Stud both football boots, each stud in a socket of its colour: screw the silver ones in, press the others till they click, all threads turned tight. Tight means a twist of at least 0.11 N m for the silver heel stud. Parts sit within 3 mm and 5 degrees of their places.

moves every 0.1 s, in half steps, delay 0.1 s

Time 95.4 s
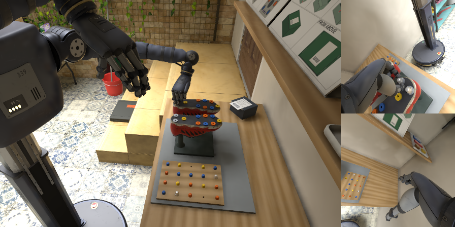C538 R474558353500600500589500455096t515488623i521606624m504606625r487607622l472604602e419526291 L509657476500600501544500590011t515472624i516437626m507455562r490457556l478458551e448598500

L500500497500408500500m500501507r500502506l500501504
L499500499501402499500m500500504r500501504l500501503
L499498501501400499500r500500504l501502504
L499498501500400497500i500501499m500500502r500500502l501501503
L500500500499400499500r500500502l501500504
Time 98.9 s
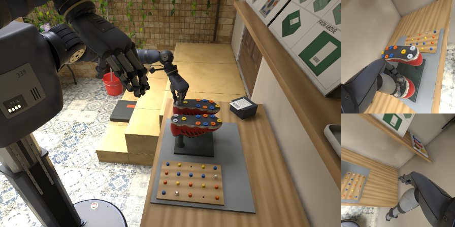C538 R474558353500600500589500455096t515488623i521606624m504606625r487607622l472604602e419526291 L509657476500600501441499581003t515465624i516439625m506456563r490459557l478459551e418607505

L499502499499600501500r499499499l500499500
L500502497499600501500
L500500497500598500500
L499500499500588500500t501494498i500505498
L499500499500574500500t500499500i500499500r501500500
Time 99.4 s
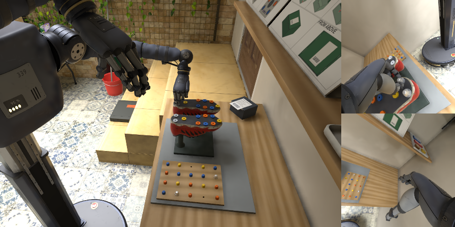C538 R474558353500600500589500455096t515488623i521606624m504606625r487607622l472604602e419526291 L509657476500600500529500596004t515466625i516440625m506455563r489458556l478458551e442598503

L500500500500548500500t500501500i500498500
Lt499502500i500497500
L497500500500484500500t499503500i500497500
L497500500500454500500t500503499i500496500
L499500499500430500500t500504500i500498500m500500502r500501502l500501501
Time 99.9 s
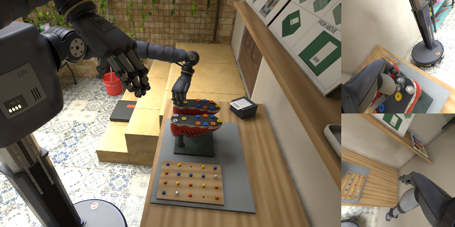C538 R474558353500600500589500455096t515488623i521606624m504606625r487607622l472604602e419526291 L509657476500600500546500589009t515470625i516436625m506455563r490458556l478458551e449597500

L499502499500416500500t500502500m500501506l501502503
L499500499501408499500i499500500m500500506r500502506l501502506
L500498500501402499500m500500503r499501504l500501504
L499498501500398500500m500500502l500500502
L499498501499394499500m500500502r500500502l500500502
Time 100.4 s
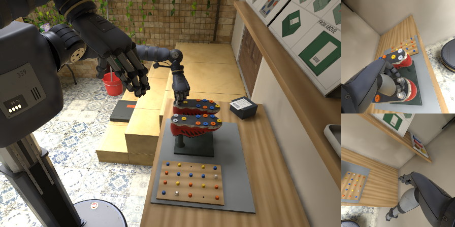C538 R474558353500600500589500455096t515488623i521606624m504606625r487607622l472604602e419526291 L509657476500600501465499594012t515472625i515434625m506456569r490460561l478460556e429601506

L500500500500396497500m500500502e418544484
L500500497501398499500m500500502r500500502e434574459
L501500496500398500500m500500502r500500502l501500501e454580450
L503500497500396500500m500500502r500500502
L501500499500396500500m500500502r500500502l500500501
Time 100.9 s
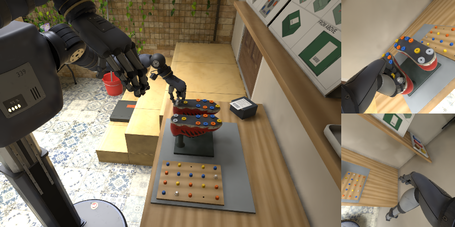C538 R474558353500600500589500455096t515488623i521606624m504606625r487607622l472604602e419526291 L509657476500600501403500524012t515472625i515434625m506456572r490460564l479460558e409616499

L501500499500394500500m500500502l500501501e517572433
L501502499500394500500
L501502496501394501500
L501502496501398501500t500494500i500505500
L500500497501412501500
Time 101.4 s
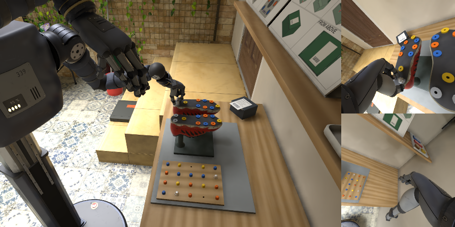C538 R474558353500600500589500455096t515488623i521606624m504606625r487607622l472604602e419526291 L509657476501600500427501432012t515472625i515434625m506456574r490460566l478461560e415634482

L500500497500432503500t500494500i500505500e559520457
L500500497500464503500t501499500i501505500
Lt501498499i500502500
L500502500t501494498i501505498
Lt501489497i501508497m500500497r500500497l501499498
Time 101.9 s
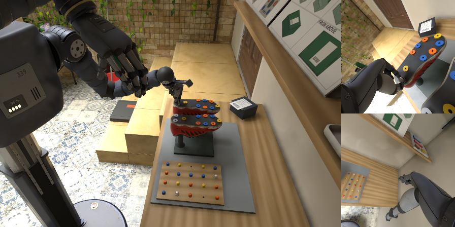C538 R474558353500600500589500455096t515488623i521606624m504606625r487607622l472604602e419526291 L509657476501600500460501408005t515467625i515439626m506456574r490460566l478461560e426639472

Lt501487496i502511496
L500500500500504500500m500500497r500500497l501500497
L500500500500514500500m500500497r500500497l500500497
L500500500500536500500m500500497r500500497
L500500500500560500500m500500497r500500497l500500498
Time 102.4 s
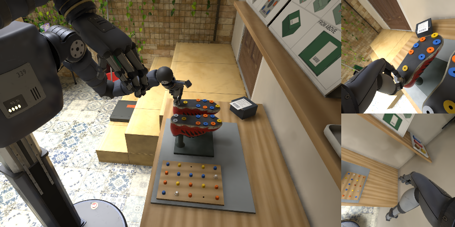C538 R474558353500600500589500455096t515488623i521606624m504606625r487607622l472604602e419526291 L509657476500600500452500412003t515466624i516440625m507456569r490460562l479461556e425639473

L500500500500582500500m500500497r500500497l501499498
L500500500499598501500
L500500500500604500500m500500497r500499498l500499498e443436576
L500500500500606500500
L499500499500604500500
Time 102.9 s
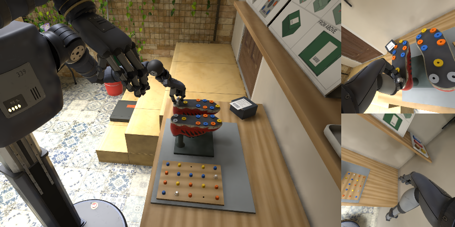C538 R474558353500600500589500455096t515488623i521606624m504606625r487607622l472604602e419526291 L509657476500600501403500478003t515465624i516439625m507456565r491459558l479459553e411628489

L499500499497600500500t501489497m500499498r499499499l500499499e500432555
L499500499499600501500
L500500500499600501500
L499500499499602501500t502490497r500499499l500500499e561466517
L499500499497606500500
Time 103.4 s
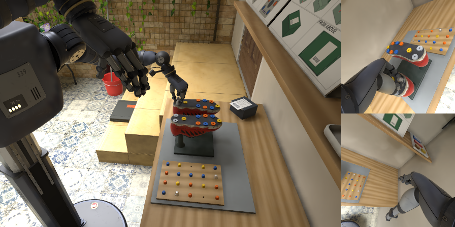C538 R474558353500600500589500455096t515488623i521606624m504606625r487607622l472604602e419526291 L509657476499600501425499566003t515465624i516439625m507455563r490458557l478458552e414609503

L499502499497608500500
L499502496500606500500
L499500496500604500500
L499500499500602500500t502490497i501509497r500499500
L497500500500590500500t501495499i501503499
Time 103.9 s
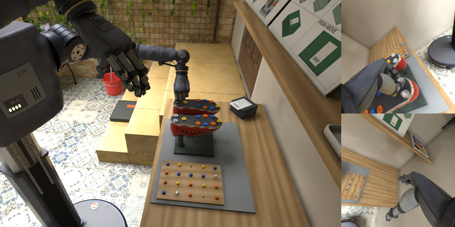C538 R474558353500600500589500455096t515488623i521606624m504606625r487607622l472604602e419526291 L510657476500600500515500599004t514466624i516440625m507455563r490458556l478458551e437600503

L497500500500572500500t499500500i500499500r500501500
L497500500500542500500t500502500i500498500r500501500
L497500500500510500500t500503500i500497500
L497500500500474500500t500503500i500497500
L500500500500446500500t500503500m500500501
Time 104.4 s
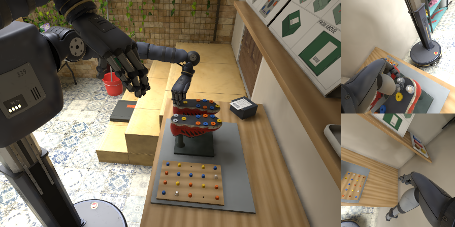C538 R474558353500600500589500455096t515488623i521606624m504606625r487607622l472604602e419526291 L509657476500600500553500585008t515469625i516437625m507455563r490458556l478458551e450597499

L499500499500426500500m500501505r500501502l500501501
L500500497500412500500i499499500m500502507r500501506l501502505
L500500500500404500500m500502505r500501505l500501504
L499498501501400499500m500502504l501501506
L499498501501396499500m500501503r500500502
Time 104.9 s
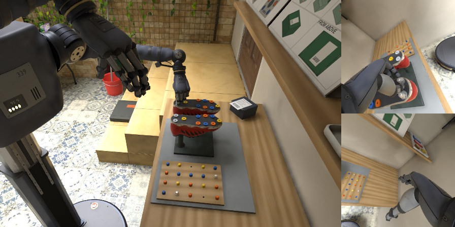C538 R474558353500600500589500455096t515488623i521606624m504606625r487607622l472604602e419526291 L509658476499600501478499598011t514471625i515434625m507457569r490459561l478460555e433601505

L500498500499396499500r500500502l501501503
L500500497499400499500m499499502r500500502l500500502e426540484
L500500497500404500500r500500502e442550474
L501500499500404500500r500500502
L501500499501402499500m500499502r500500502e477556461
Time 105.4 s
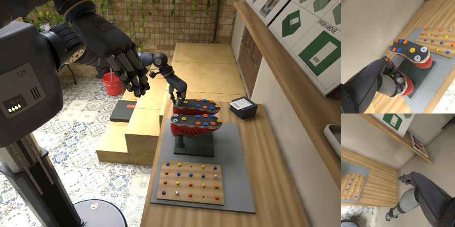C538 R474558353500600500589500455096t515488623i521606624m504606625r487607622l472604602e419526291 L509657476500600500408499539011t514472625i515434625m506458572r490459564l478461559e411611502

L501500499501400499500
L500500500500398500500
L500500500500396500500
L503502500501396501500
L503502500501402501500t500494500i500504500
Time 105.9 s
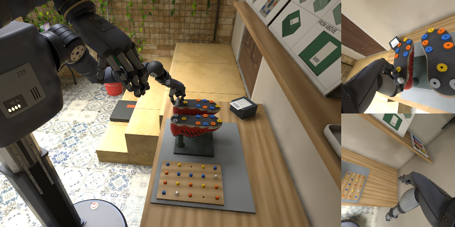C538 R474558353500600500589500455096t515488623i521606624m504606625r487607622l472604602e419526291 L509657476501600500415501448011t514472625i515434625m506457574r490459566l479461560e412628489

L500500500501416501500
L499500499501440501500t500494500i500504500
L499502499500470503500t501500499i501505500
hold
Lt501496499i500503499
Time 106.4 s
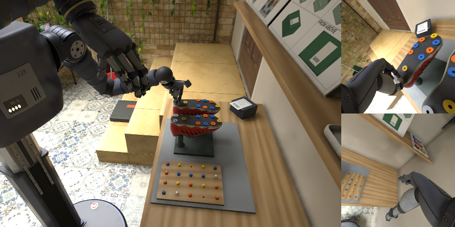C538 R474558352500600500589500455096t515488623i521606624m504606625r487607622l472604602e419526291 L509657475501600500455500411005t515467624i516438626m506457574r490459566l479461560e425637475

Lt501490498i501506497m500500498r500500498l500500498
Lt501487497i501510496m500500497r500500497l501500497
L500500500501506501500m500500497
L500500500500518500500i502511497m500500497r500500497l501499497
L499500501500540500500m500500497r500500497e467482535
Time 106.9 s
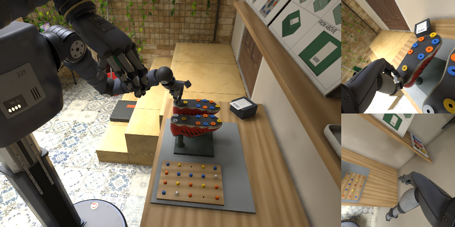C538 R474558352500600500589500455096t515488623i521606624m504606625r487607622l472604602e419526291 L509657475500600501452500412003t515465624i516439625m506456571r490460563l479461557e425637476

L499500501500564500500m500500497r500500497l500500498
L499500501500586500500m500500497r500500497l500500498
L500500500500598500500
L500502500500604500500m500500497r500499497l500499498
L500502500499604501500
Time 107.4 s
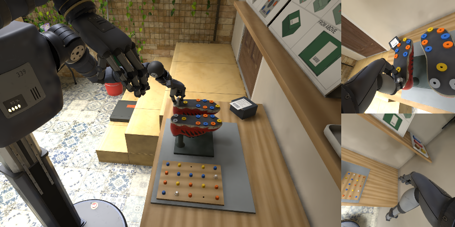C538 R474558353500600500589500455096t515488623i521606624m504606625r487607622l472604602e419526291 L509657476499600501406500466003t515465624i516439625m506456567r490460559l479460553e412628489

L500500500497602500500m500500497l500499498
L500502500497598500500i501510497r499499499
L500502500499596499500
L499500499500596500500i501511497m500499499r499499499e543462522
L499500499499598501500
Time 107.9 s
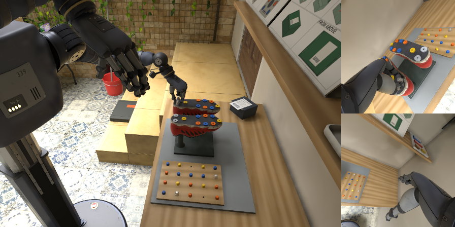C538 R474558353500600500589500455096t515488623i521606624m504606625r487607622l472604602e419526291 L509657476500600501417499556003t515465624i515439625m506456564r490458556l478459551e412609504

L500502500499602501500
L499502499500606500500
L500502497500604500500
L500502497499600501500
L499500499499594501500i502509497r500499500
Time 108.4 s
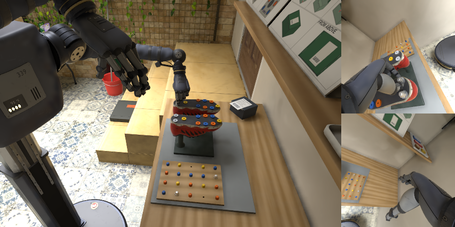C538 R474558353500600500589500455096t515488623i521606624m504606625r487607622l472604602e419526291 L510657476500600501498499600003t515466624i516440625m507455563r490458556l478459551e433600505

L499500499500582500500t500495499i500504499
L497500500500570500500t499500500i500499500r500501500
L497500500500544500500t500501500i500498500r500501500
L499500499500514500500t500503500i500497500
L499502499500478500500t500504500i500496500
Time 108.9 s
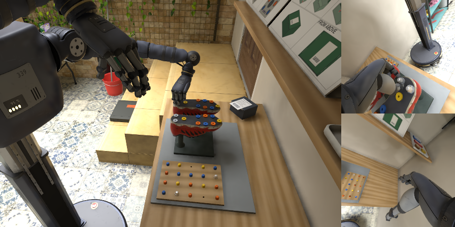C538 R474558353500600500589500455096t515488623i521606624m504606625r487607622l472604602e419526291 L509657476500600500555500583007t515468625i516438626m507455563r490458556l478459551e450596499

L500500500500448500500
L499500499500428500500t500503500m500500502r500500502l500501501
L499500499500418500500m500501506r500500504l500501503
L497500500500410500500m500501507r500501503
L499498501501402499500m500500503r500501506l501501506
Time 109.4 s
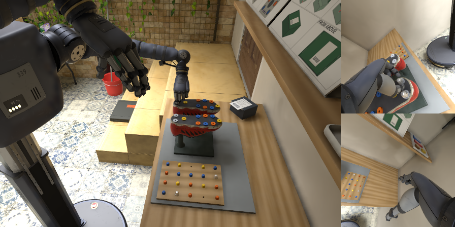C538 R474558353500600500589500455096t515488623i521606624m504606625r487607622l472604602e419526291 L509658475500600500500500600012t515472625i515434626m507456567r490458559l478460553e439596505

L501498501501398499500m500500502l501501504
L500498500501398499500m500500502r500500504l500500503
L499500499499400499500r500500502l500500502e423536490
L500500497499404499500m500500502r500500502e436568466
L501500499500404500500m500500502e454574456
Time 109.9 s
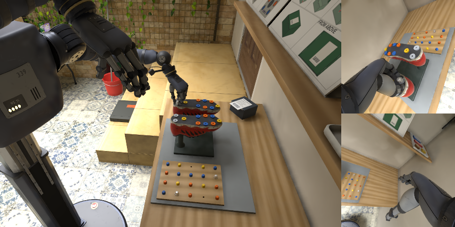C538 R474558353500600500589500455096t515488623i521606624m504606625r487607622l472604602e419526291 L509658476500600500419500559012t515472625i515434626m507456571r490459565l478461559e415605506

L501500499500402500500m500500502
L501500499500400500500m500500502
L501500499500398500500e513572440
L501500499501394501500
L501502499501394501500
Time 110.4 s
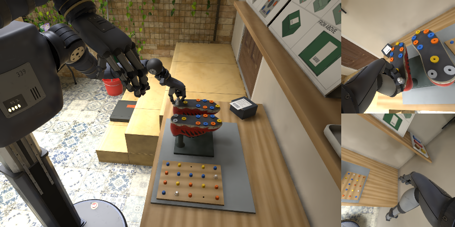C538 R474558353500600500589500455096t515488623i521606624m504606625r487607622l472604602e419526291 L509657476500600499405500470012t515472625i515434626m507457574r490459566l478461559e409624493

L501502499503396500500t501496500i500504500
L500502500501410501500t500494500i500506500
L500500500500428503500t500494500i500506500
L499500499500458503500t500494500i501506500
L499500499501486501500t500499500
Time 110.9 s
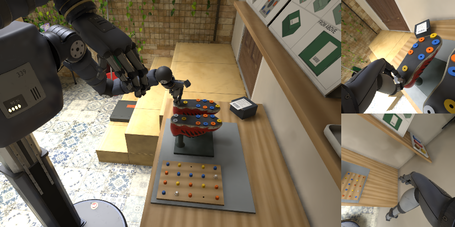C538 R474558352500600500589500455096t515488623i521606624m504606625r487607622l472604602e419526291 L509657476501600500457500410005t515468625i515439626m507457574r490459566l478461559e424637475

L500502500501498501500t501495498i501506498
L500502500t501491497i501510496m500500498r500500497l501500498e504496507
Lt502487495i502512495m500500497
Lt502488496m500500497r500500497l501500497
Lm500500497r500500497
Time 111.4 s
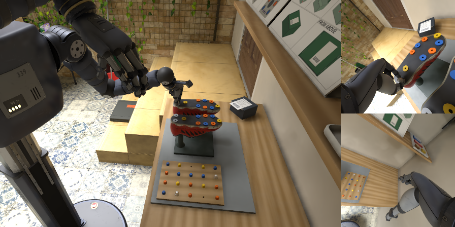C538 R474558353500600500589500455096t515488623i521606624m504606625r487607622l472604602e419526291 L509658476500600501459501409003t515466624i516441625m507456572r490459563l479461557e426638474

L499498499500504500500m500500497l501500498
L500498500500510500500m500500497r500500497l500500498
L500500500500530500500
L500500500500550500500m500500497r500499497l500500498
L500500500499572501500
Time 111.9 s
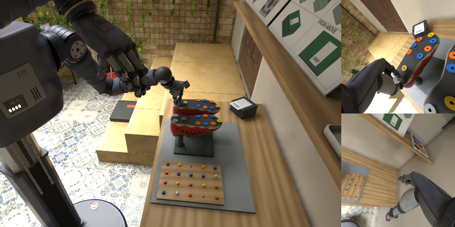C538 R474558353500600500589500455096t515488623i521606624m504606625r487607622l472604602e419526291 L509658476500600501445501416003t515466624i517440625m507456567r490460560l479461554e423637476

L500500500499590501500m500500497r500499497l500499498e439456563
L499500499500596500500
L499500499500596500500
L499500499500598500500t501489497i501512496m500499498r500499499l500499499
L499500499497598500500
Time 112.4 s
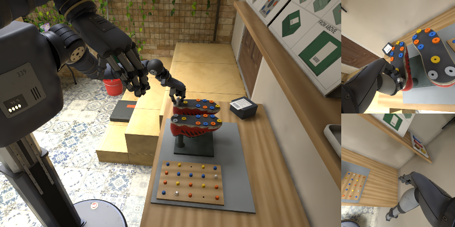C538 R474558353500600500589500455096t515488623i521606624m504606625r487607622l472604602e419526291 L509658476499600501401499486003t515466624i516440625m507456564r490459557l478459552e410625492

L499500499497598500500
L497500500499596501500t501491497i502510497
L497500500500582500500t501497499i501504499
L499500499499566499500t500501500i500499500
L499500499497536500500t500502500i500498500
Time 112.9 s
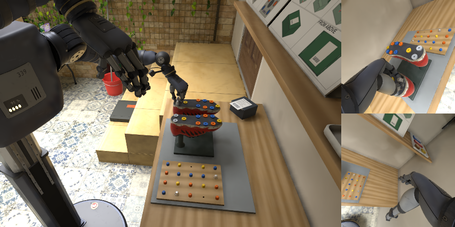C538 R474558353500600500589500455096t515488623i521606624m504606625r487607622l472604602e419526291 L510658476500600501424500565005t515467624i516439626m507455562r490458556l478459551e414607505

L499500499500506500500t500503500i500497500
L499500499500470500500t500503500i500496500
L499500501500440500500e464522488
L499500501500420500500t500502500m500501505r500500503l500501504e460554467
L499498499500408500500m500502507r500501504l500501503e468570455
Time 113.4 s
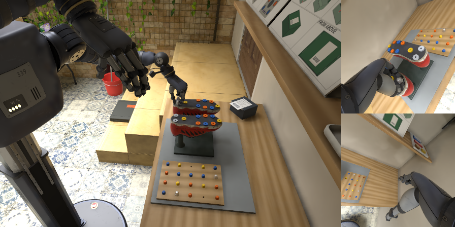C538 R474558353500600500589500455096t515488623i521606624m504606625r487607622l472604602e419526291 L509658476500600500412500548011t515471624i516435626m507455563r490458556l478459551e413609504

L500498497500398500500i499500500m500502508r500502507l501502506
L501498499501392499500t500501500m500502504l501501504
L503498500501390499500m499500502r500501504l500500503
L503500500501390501500m499500502l500500502
L501500499501390501500r500500502
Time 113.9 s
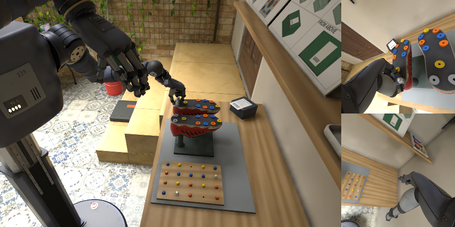C538 R474558353500600500589500455096t515488623i521606624m504606625r487607622l472604602e419526291 L509657476500600500411500454011t515472624i515434626m506458571r490460564l478461558e411628490

L500500500501392501500t500499500i500503500m500498503
L499500499501404501500t500496500i501506500m500498502
L499500499501420501500i501506500
L499500499501448501500t500496500i501506500
Lt500496500i500501499
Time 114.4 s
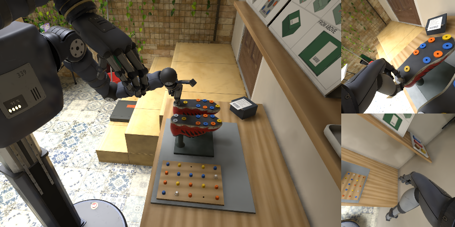C538 R474558353500600500589500455096t515488623i521606624m504606625r487607622l472604602e419526291 L509657476501600500478500402006t515469624i516439626m506456574r490460566l478461559e429639470

Lt500496500i500501499
Lt500498499i500507498
Lt500494497i501512497m500500498r500500498l501500499
L500500500t501485495i503519494m500500497r500500497l501500497
L500500500500502500500t502476490i505527488m500500497
